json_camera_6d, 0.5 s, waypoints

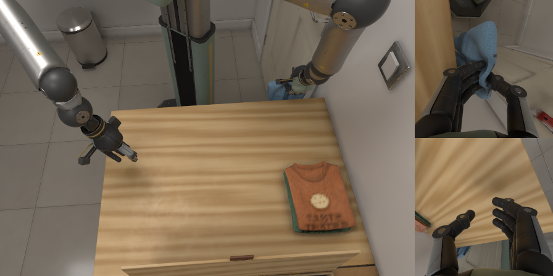R -244 52 872, 30 50 82, -82 -30 48, 32, tips 0 -26 145, 23 24 146, 0 24 147, -23 24 146. L 324 -207 1086, -2 -5 100, -6 -100 -5, 3, tips 0 11 144, 23 -6 145, 0 -10 147, -23 -5 145. Base. Camera 925, -2 -47 -88
{"right": {"position": [-0.244, 0.052, 0.872], "rotation": [-0.487, 0.814, -0.317, -0.821, -0.303, 0.483], "gripper": 0.032, "thumb": [0.000, -0.026, 0.145], "index": [0.023, 0.024, 0.146], "middle": [0.000, 0.024, 0.147], "ring": [-0.023, 0.024, 0.146]}, "left": {"position": [0.324, -0.207, 1.086], "rotation": [-0.998, 0.059, -0.013, -0.058, -0.997, -0.046], "gripper": 0.003, "thumb": [0.000, 0.011, 0.144], "index": [0.023, -0.006, 0.145], "middle": [0.000, -0.010, 0.147], "ring": [-0.023, -0.005, 0.145]}, "base": [0.000, 0.000, 0.000]}

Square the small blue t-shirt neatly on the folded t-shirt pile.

{"right": {"position": [-0.244, 0.052, 0.872], "rotation": [-0.487, 0.814, -0.317, -0.822, -0.304, 0.482], "gripper": 0.032, "thumb": [0.000, -0.026, 0.145], "index": [0.023, 0.023, 0.147], "middle": [0.000, 0.024, 0.147], "ring": [-0.023, 0.025, 0.146]}, "left": {"position": [0.324, -0.207, 1.085], "rotation": [-0.998, 0.058, -0.012, -0.057, -0.997, -0.046], "gripper": 0.000, "thumb": [0.000, 0.006, 0.142], "index": [0.023, -0.005, 0.145], "middle": [0.000, -0.005, 0.145], "ring": [-0.023, -0.005, 0.145]}, "base": [0.000, 0.000, 0.000]}
